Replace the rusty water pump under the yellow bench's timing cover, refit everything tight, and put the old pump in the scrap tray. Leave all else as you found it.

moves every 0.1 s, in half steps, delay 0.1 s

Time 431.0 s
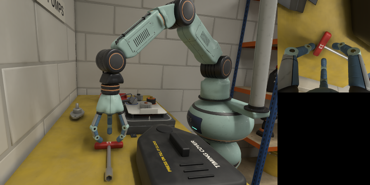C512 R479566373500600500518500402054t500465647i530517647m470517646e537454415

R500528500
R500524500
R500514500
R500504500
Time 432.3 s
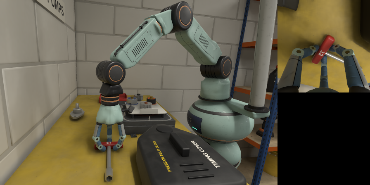C512 R479574374500600500518500402029t500476648i518512647m482512647e535458414

Rt500522488i478484485m521485485
Rt500524488i485484489m517485488
Ri487484490m515485489
Rt500522489m515484489
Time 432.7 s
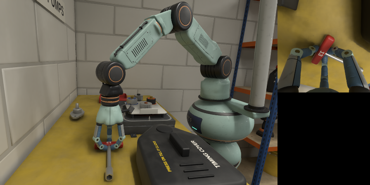C512 R479574374500600500518500402021t500477646i511511643m487511644e535458414

Ri488483490m514483489
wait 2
R500480500t500523489i489482491m513483490
R500456500
R500426500
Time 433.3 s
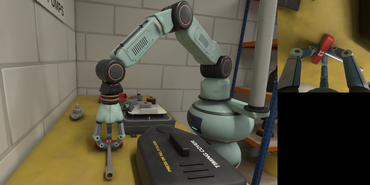C512 R479571374500600500518500402021t500476646i511510644m487510644e535458414

R500404500
R500392500t500524488i490482491m512482490
R502398501
R502422501i491482491m511482490
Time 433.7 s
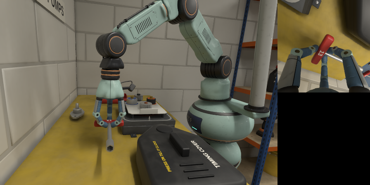C512 R479550374500600500518500402021t500476647i511509644m487510644e540448418

R500446500
R498472499i492482491m510482490
hold
Rt500525487i493482492m509482491
